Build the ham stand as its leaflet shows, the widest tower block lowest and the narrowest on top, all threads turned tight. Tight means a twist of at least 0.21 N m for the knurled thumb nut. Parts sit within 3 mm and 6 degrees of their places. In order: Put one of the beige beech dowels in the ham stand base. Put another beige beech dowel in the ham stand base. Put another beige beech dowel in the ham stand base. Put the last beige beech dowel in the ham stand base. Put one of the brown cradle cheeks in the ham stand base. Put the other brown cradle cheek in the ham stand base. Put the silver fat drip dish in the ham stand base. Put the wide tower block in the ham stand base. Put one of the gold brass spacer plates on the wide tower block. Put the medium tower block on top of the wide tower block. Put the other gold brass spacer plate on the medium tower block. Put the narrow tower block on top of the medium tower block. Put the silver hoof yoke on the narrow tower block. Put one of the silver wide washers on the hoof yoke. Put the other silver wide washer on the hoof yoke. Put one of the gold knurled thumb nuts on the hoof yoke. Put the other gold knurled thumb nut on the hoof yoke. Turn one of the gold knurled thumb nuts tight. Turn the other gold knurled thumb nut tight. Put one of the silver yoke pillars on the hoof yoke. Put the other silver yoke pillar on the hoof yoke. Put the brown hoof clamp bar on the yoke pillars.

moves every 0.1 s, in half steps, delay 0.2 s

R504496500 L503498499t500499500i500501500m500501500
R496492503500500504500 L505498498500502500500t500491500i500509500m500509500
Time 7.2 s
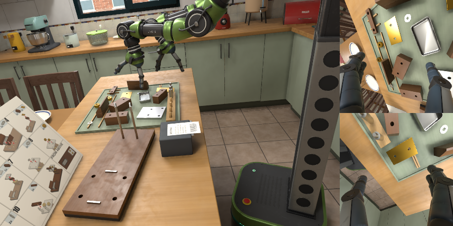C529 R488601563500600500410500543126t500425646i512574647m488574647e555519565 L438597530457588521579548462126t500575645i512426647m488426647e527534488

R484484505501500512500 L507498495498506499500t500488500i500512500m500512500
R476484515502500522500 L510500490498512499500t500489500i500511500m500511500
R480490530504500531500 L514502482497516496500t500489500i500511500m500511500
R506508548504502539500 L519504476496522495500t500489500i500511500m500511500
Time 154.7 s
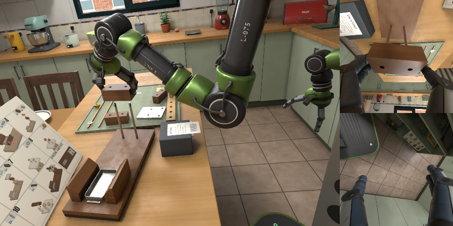C529 R620634462475591534446458573126t500425646i512574647m488574647e671542392 L447574438507591542402499518094t500556646i512445647m488445647e528570385

hold
hold
L500506500
L500516500497500501500
L500522500
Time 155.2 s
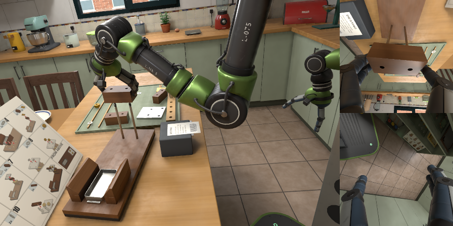C529 R620634462475591534446458573126t500425646i512574647m488574647e671542392 L447576438508590542402500518094t500556646i512445647m488445647e529570384

L501522498
L501522498
L503520499
L503514499
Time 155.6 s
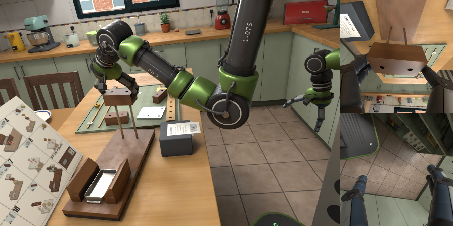C529 R620634462475591534446458573126t500425646i512574647m488574647e671542392 L447579438508591541402500519094t500556646i512445647m488445647e530571384

hold
hold
hold
hold
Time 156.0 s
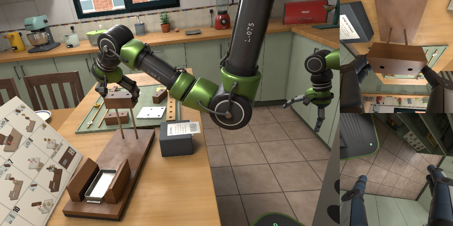C529 R620634462475591534446458573126t500425646i512574647m488574647e671542392 L447581438508591541402500518094t500556646i512445647m488445647e531571384

L500516500
L500538500
L501568498
L501594498
L501620498
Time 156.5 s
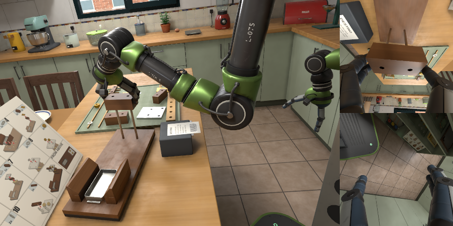C529 R620634462475591534446458573126t500425646i512574647m488574647e671542392 L447583438508591541402500518094t500556646i512445647m488445647e532571383

L501632498
L500620500
L503608499
L503588499
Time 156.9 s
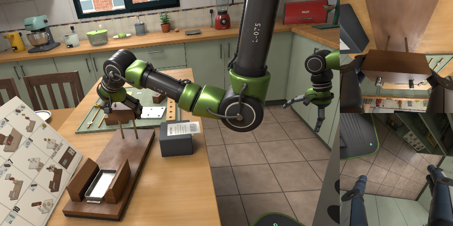C529 R619634462475591534446458573126t500425646i512574647m488574647e671542392 L447600438508591541402501519094t500555645i512444647m488444647e536572381

L503568499
L500550500
L500536500
L500522500
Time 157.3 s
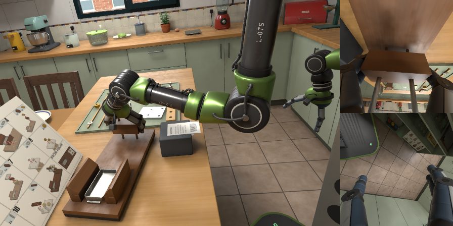C529 R620634462475591534446458573126t500425646i512574647m488574647e671542392 L447613438508591541402500519094t500555645i512444647m488445647e540572380

hold
hold
hold
L501500498504498500500
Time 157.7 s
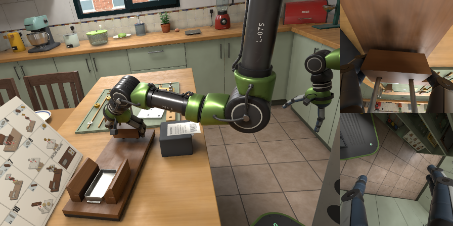C529 R620634462475591534446458573126t500425646i512574647m488574647e671542392 L447617438508591541402500519094t500555645i512444647m488445647e540572380

L499500497507498499500
L499504497
L501508498504500500500
L501512498
L501514498
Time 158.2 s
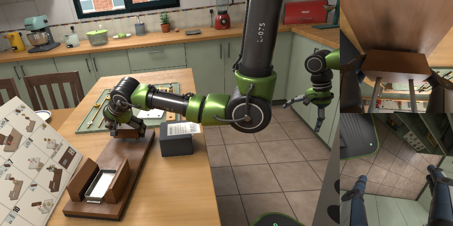C529 R620634462475591534446458573126t500425646i512574647m488574647e671542392 L447617438508590543402500518094t500555645i512444647m488445647e540572380

L500510500
hold
hold
L501500498
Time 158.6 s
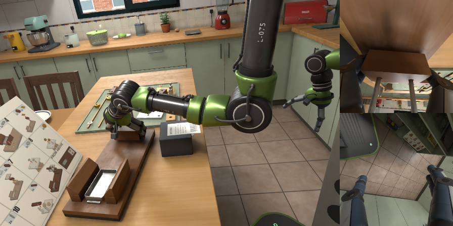C529 R620634462475591534446458573126t500425646i512574647m488574647e671542392 L447619438508589545402500519094t500555645i512444647m488445647e541572380

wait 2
Lt500486501i500512501m500512501
Lt500499500i500500501m500500501
Lt500502500i500499500m500499500
L500498500t500503500i500498500m500498500
Lt500503500i500497500m500497500
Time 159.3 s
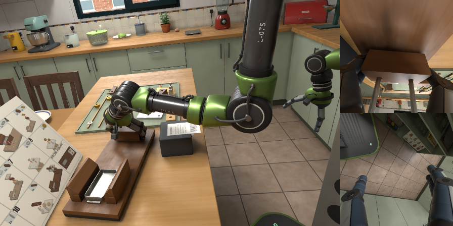C529 R620634462475591534446458573126t500425646i512574647m488574647e671542392 L447620438508589545402500519095t500556645i512443647m488444647e541572380

L500496500t500508500i500492500m500492500
Li500493500m500493500
Li500496500m500496500
hold
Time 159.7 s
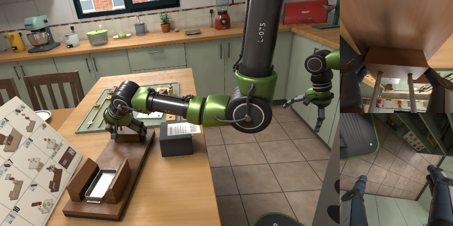C529 R620634462475591534446458573126t500425646i512574647m488574647e671542392 L447620438508589545402500518104t500561645i512439647m488439647e541572380

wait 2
L502496501
L502480501
L502460501
L502428501
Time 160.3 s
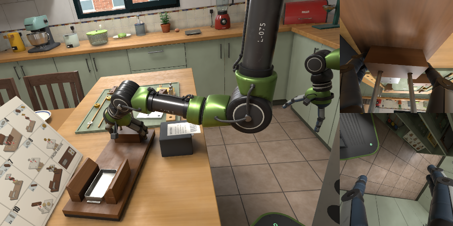C529 R620634462475591534446458573126t500425646i512574647m488574647e671542392 L447619438508589545402500518114t500566645i512435647m488435647e541572380

L502400501
L500376500
L500364500
L500362500
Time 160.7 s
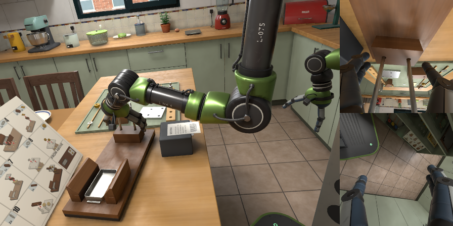C529 R620634462475591534446458573126t500425646i512574647m488574647e671542392 L447609438508589545402499518114t500566645i512435647m488435647e540572380

L503368499
L503390499
L503416499
L503448499
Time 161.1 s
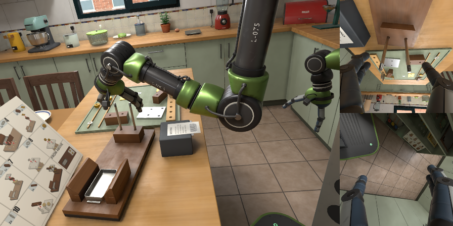C529 R620634462475591534446458573126t500425646i512574647m488574647e671542392 L447591438508589545402499518114t500566645i512435647m488435647e536572381

hold
hold
L500494500
hold
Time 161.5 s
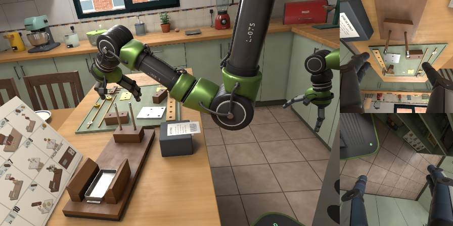C529 R620634462475591534446458573126t500425646i512574647m488574647e671542392 L447580438508589544402500518114t500566645i512435647m488435647e531571383

hold
hold
hold
L487484502495498502500t500491501i500507500m500507500
L475468505487494502500t500487501i500511500m500511500
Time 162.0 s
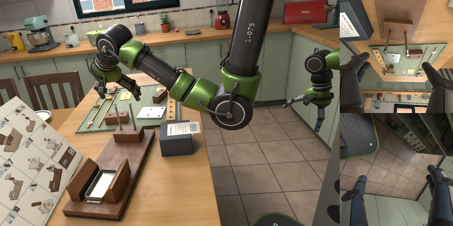C529 R620634462475591534446458573126t500425646i512574647m488574647e671542392 L447580438508589545402500518114t500566645i512435647m488435647e531571383

L463456505483492502500t500488500i500511500m500511500
L461454504480492503500t500490500i500511500m500511500
L470466505t500490500i500511500m500511500
L483478502490496502500t500490500i500511500m500511500
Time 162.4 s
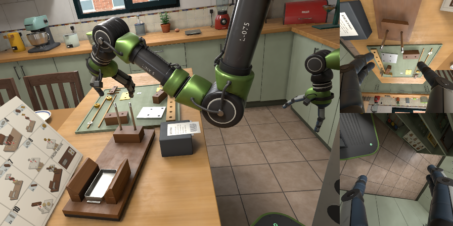C529 R620634462475591534446458573126t500425646i512574647m488574647e671542392 L444576438506591541401500516093t500555646i512444647m488444647e527570385

Lt500497500i500501500m500501500
Lt500489499i500508500m500508500
Lt500499500i500501500m500501500
Lt500489498i500509499m500510499
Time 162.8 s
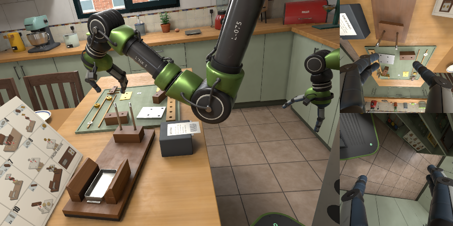C529 R619634462475591534446458573126t500425646i512574647m488574647e671542392 L440572439505594535401500514073t500545646i512454647m488455647e521568388

Lt500502500i500501500m500501500
hold
L502500501i500498500
hold
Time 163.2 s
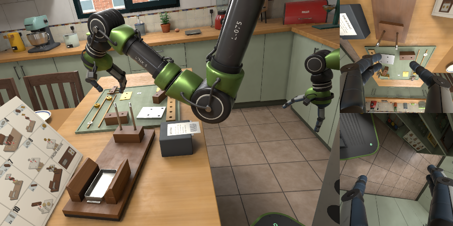C529 R620634462475591534446458573126t500425646i512574647m488574647e671542392 L440572439504594535401500514061t500539645i512460647m488461647e521568389

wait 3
L501500498 B503497500
B509492500
B517486500
L502500508 B525480499
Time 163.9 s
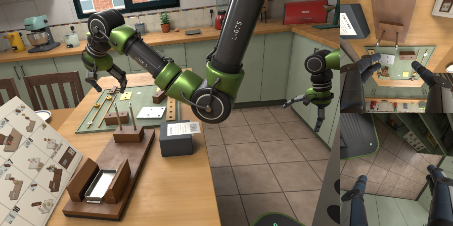C529 R620634462475591534446458573126t500425646i512574647m488574647e671542393 L440572439504594535401500514066t500542646i512459647m488459647e521568389

B531474499
B537468499
B542464499
B547461499
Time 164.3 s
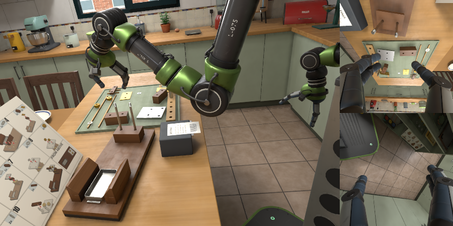C529 R620634474475591534446458573126t500425646i512574647m488574647e671542404 L441572451504594535401500514066t500542646i512459647m488459647e521568401

B550458499
B553455499
B555453499
B556452499
